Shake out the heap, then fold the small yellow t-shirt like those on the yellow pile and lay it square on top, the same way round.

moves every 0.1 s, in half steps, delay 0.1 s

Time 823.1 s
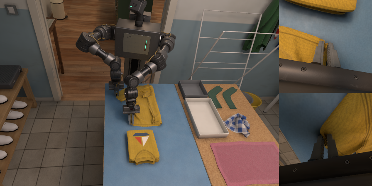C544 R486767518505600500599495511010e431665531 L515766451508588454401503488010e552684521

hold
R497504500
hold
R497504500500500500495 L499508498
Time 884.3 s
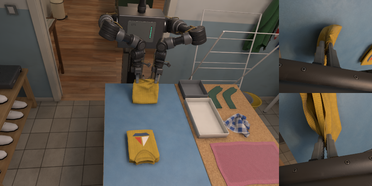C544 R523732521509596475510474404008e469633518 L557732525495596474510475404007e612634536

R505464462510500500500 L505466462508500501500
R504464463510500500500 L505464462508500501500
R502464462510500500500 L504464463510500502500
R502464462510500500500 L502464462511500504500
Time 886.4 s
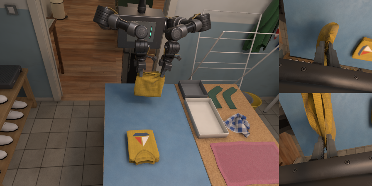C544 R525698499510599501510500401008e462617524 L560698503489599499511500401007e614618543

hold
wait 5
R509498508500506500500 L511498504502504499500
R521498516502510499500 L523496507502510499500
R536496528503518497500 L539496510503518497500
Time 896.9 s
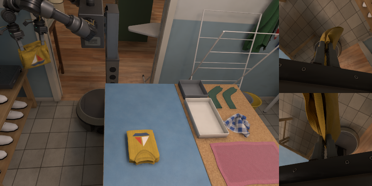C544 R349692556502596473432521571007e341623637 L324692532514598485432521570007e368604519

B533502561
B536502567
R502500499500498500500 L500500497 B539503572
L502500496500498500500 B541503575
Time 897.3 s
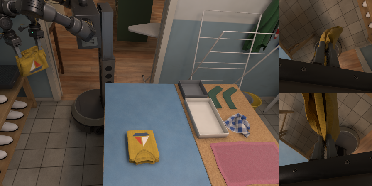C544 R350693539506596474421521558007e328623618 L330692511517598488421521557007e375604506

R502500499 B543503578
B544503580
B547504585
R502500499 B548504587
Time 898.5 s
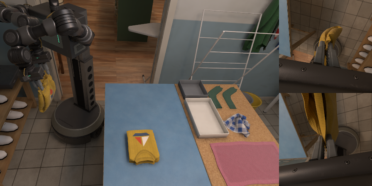C544 R385693475522596485403521489007e316623520 L390692441521598502403521488007e425604468

B545504583
B543504579
B541504574
B539503571
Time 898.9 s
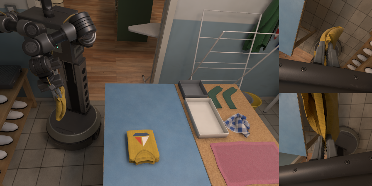C544 R405693463525596491408521466007e327623490 L418692431520598507408521466007e446604465

B537503566
B534503561
L498498501 B532503557
B528502550
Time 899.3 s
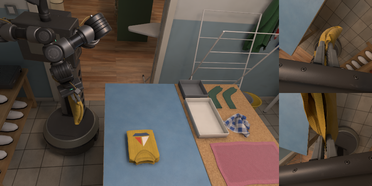C544 R423693456527596496416521449007e342623467 L441692427518598511417521449007e463604466

B525502543
B522502538
R496498501 L496498501 B518502532
B514501525
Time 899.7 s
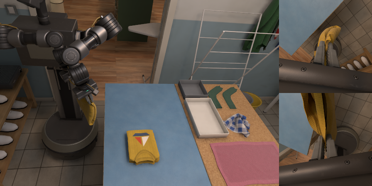C544 R436693453527596499424521439007e355623453 L458692427516598513424521438007e475604469

B511501519
R497498503 B508501514
L496498501 B504501508
B505501503
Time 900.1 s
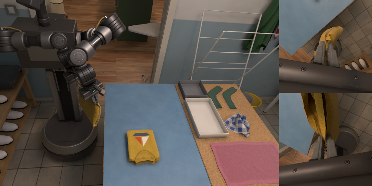C544 R441693452527596501427521435007e361623447 L464692427516598514427521435007e480604470

B513501502
B526501501
B539501496
B551500491
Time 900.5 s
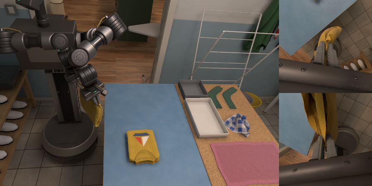C544 R443692448527596500428520434007e363623442 L466691423516598513428521433007e482604467

R500504487 B559500490
B565499490
B568499491
B568499491
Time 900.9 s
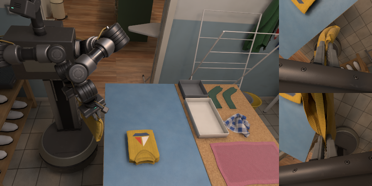C544 R446693422527596501427521434007e366623419 L469692397516598514428521434007e485604444

L501500502500500500500 B566499494
B561498494
B554498494
B546498496
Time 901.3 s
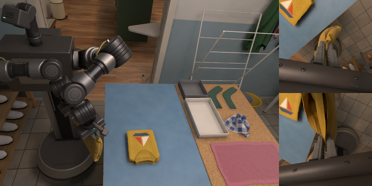C544 R449693395527596501427521435007e369623393 L472693369516598514427521435007e488604416

B533498499
B520498500
hold
hold
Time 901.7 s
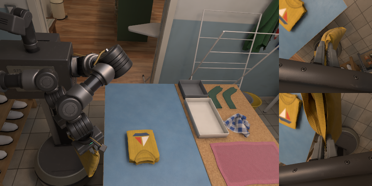C544 R450693382527596501426521436007e370623378 L472693356516598514427521436007e489604400

hold
hold
R499502496500500500500
R499502496
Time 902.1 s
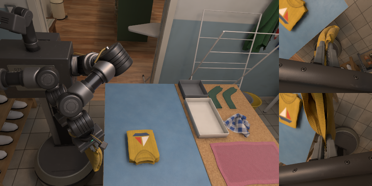C544 R450692384527596500427521435007e370623378 L473692358516598514427521435007e489604401

hold
hold
B500500500
hold
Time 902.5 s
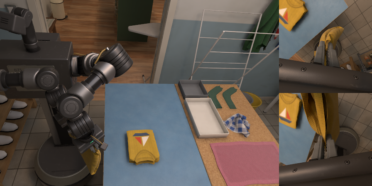C544 R450693383527596500426521435007e370623378 L473692358516598514427521435007e489604401

hold
hold
hold
hold
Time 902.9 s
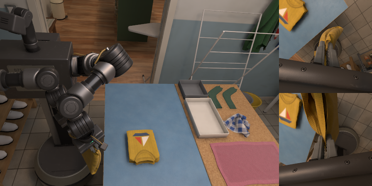C544 R450693383527596500426521435007e370623378 L473692357516598514427521435007e489604401

hold
hold
hold
hold
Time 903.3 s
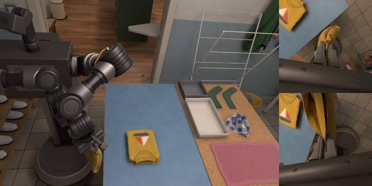C544 R450693383527596500426521435007e370623378 L473692358516598514427521435007e489604401

hold
hold
hold
hold
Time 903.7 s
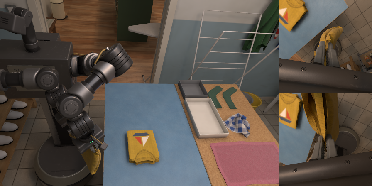C544 R450693383527596500426521435007e370623378 L473692358516598514427521435007e489604401

hold
hold
hold
hold
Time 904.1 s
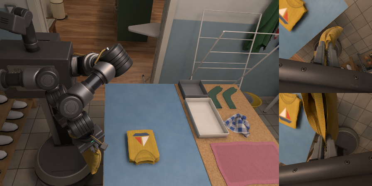C544 R450693383527596500426521435007e370623378 L473692358516598514427521435007e489604401

hold
hold
hold
hold
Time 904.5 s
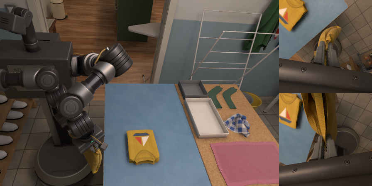C544 R450693383527596500426521435007e370623378 L473692358516598514427521435007e489604401

hold
hold
hold
hold
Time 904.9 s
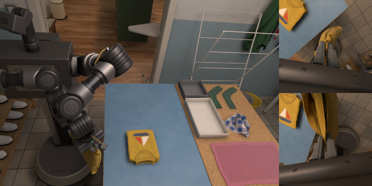C544 R450693383527596500426521435007e370623378 L473692358516598514427521435007e489604401

hold
hold
hold
hold
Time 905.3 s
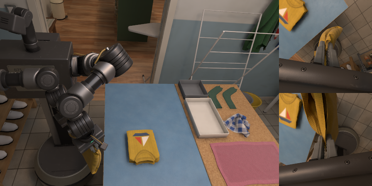C544 R450693383527596500426521435007e370623378 L473692358516598514427521435007e489604401

hold
hold
hold
hold
hold
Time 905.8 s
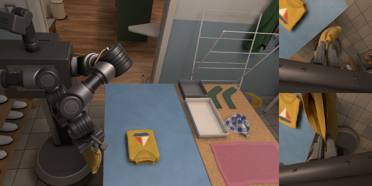C544 R450693383527596500426521435007e370623378 L473692358516598514427521435007e489604401

hold
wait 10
B507500500
B522500500
B539500501
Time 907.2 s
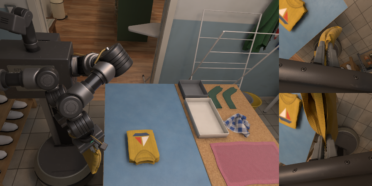C544 R450692382527596500426520436007e370623377 L473692357516598513427521435007e489604400

B549500502
B551500502
B544500502
B530500502
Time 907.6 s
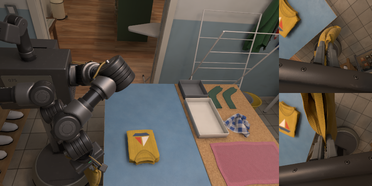C544 R453693361527596501426521436007e372623360 L475693335516598514427521435007e491604382

B513500502
B502500507
B501500515
B505500525
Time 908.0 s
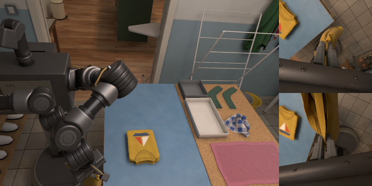C544 R455693358527596501427521434007e374623352 L478692333516598514428521434007e493604376

L503504495 B508501536
R505508483 B511501546
L505506493 B513501555
R503498507 B514501563
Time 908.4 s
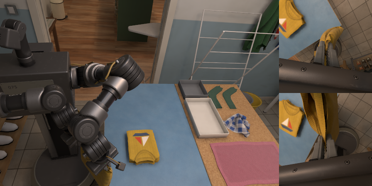C544 R465693362527596504435521427007e384623349 L490693339514598516435521427006e500605384

L502494512 B514501571
B516501577
B517502580
B519502584
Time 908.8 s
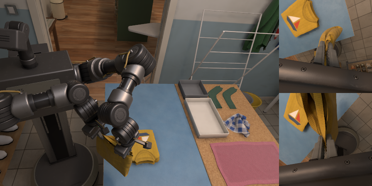C544 R481692376525596509451520415007e405623345 L511692359511598518452521415006e512604402

B519502585
B519502584
B518502585
R498498504 B517502581
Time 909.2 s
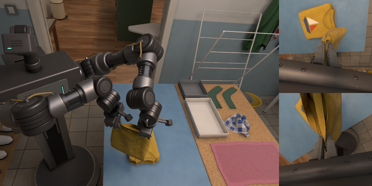C544 R498693393522596515473521406007e431623345 L531692384506598520474521406006e521604426

B516502577
B516502573
B515501567
B513501559
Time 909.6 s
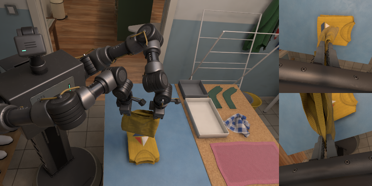C544 R509693413518596519494521402007e454623352 L543692412501598521495521402006e524604451

B511501551
L496498498 B509501543
R497498497 B507501533
B505501522
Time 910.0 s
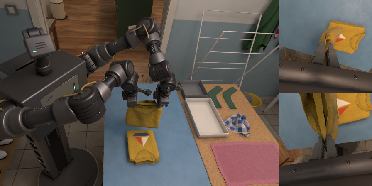C544 R513693427516596522508521402007e469623359 L547692430498598521508521403006e523604468

L499498496 B502501512
R497500497
hold
hold
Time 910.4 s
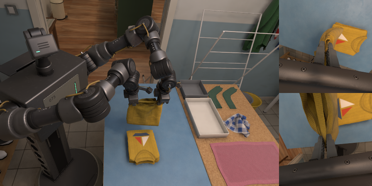C544 R514693429515596522511521403007e473623361 L548692433498598521511521403006e522604472

L499500498
hold
hold
hold
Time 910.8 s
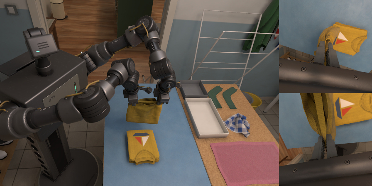C544 R514693430515596522511521403007e473623361 L548692433498598521511521403006e522605472

hold
B500500500
hold
hold
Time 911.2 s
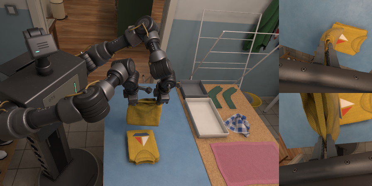C544 R514693429515596522511521403007e473623361 L548692433498598521511521403006e522605472

hold
hold
hold
hold
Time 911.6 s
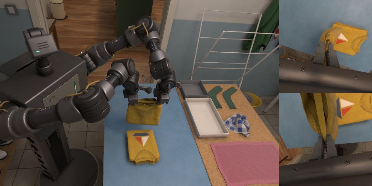C544 R514693430515596522511521403007e473623361 L548692433498598521511521403006e522605472

hold
hold
hold
hold
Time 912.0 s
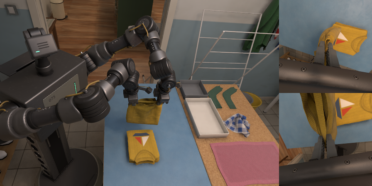C544 R514693430515596522511521403007e473623361 L548692433498598521511521403006e522605472

hold
hold
hold
hold
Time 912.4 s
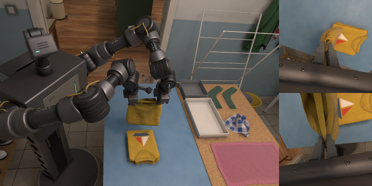C544 R514693430515596522511521403007e473623361 L548692433498598521511521403006e522605472

hold
hold
hold
hold
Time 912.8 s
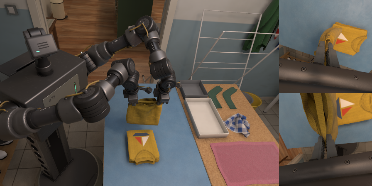C544 R514693430515596522511521403007e473623361 L548692433498598521511521403006e522605472

hold
hold
hold
hold
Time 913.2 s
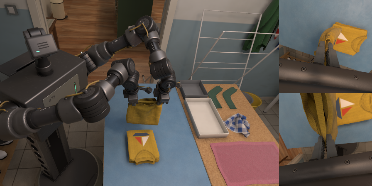C544 R514693430515596522511521403007e473623361 L548692433498598521511521403006e522605472

R500508503503498500500 L499508506503500500500
R499516508508498501500 L499518511508498501500
R500530516513498503500 L500530518513498503500
R501536517517498502500 L501538520515498503500
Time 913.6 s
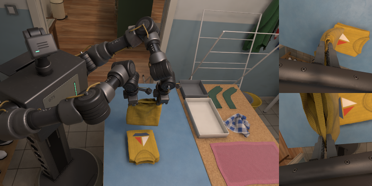C544 R514695431514596525511524404007e473625360 L548695435497597524512524404006e522605471

R501542520517498502500 L502544522517498502500
R500542518518498500500 L499544521518498500500
R498544517517498502500 L500544518517498502500
R497544515515498503500 L497544515514498501500
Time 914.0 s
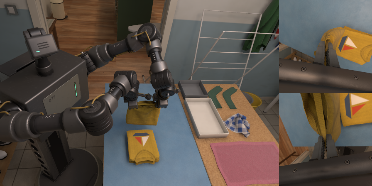C544 R514703434513592536512534407007e477634355 L548703439496594535512535407006e525610466

R499546514513498503500 L497546515511498501500
R497546513511498501500 L499546514511500501500
R499546511510500500500 L499546514511500501500
R496546511510500500500e506542488 L498546510510500502500
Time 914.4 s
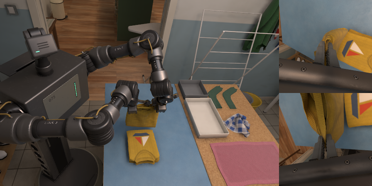C544 R514712437511589543513542410007e479644352 L548712442494591542512542410006e528616461

R498538507508500501500e504534489 L498540507508500501500
R498528504506500501500e502526490 L498528504
R500514503e502518496 L498514501
R497506503503500500500e500508497
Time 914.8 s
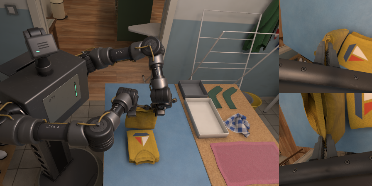C544 R513719438511587548512546412007e480651350 L547719443494589546512547412006e530622457

L498500501
hold
hold
hold
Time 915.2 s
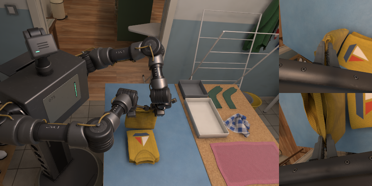C544 R513719439511587548512547413007e480652349 L547719443494589546512546412006e531622457

R500500500
hold
hold
hold
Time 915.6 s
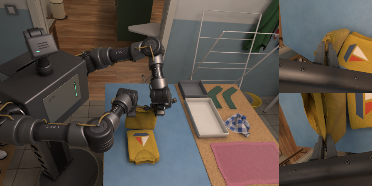C544 R513719439511587548512547413007e480652349 L547719443494589546512546412006e531622457

hold
hold
hold
hold
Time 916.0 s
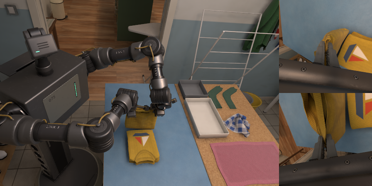C544 R513719439511587548512547413007e480652349 L547719443494589546512546412006e531622457

hold
hold
R501500492 L501500492503500500500
R502502483 L502502483
R502504470 L502504470
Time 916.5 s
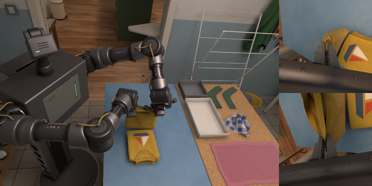C544 R513719438511587548512547413007e480652349 L547719443494588546512547412006e531622457

R502508462 L504506463
R504510461500498500500 L504508461
R504510461 L502510462
R504510463 L504512463e492510458
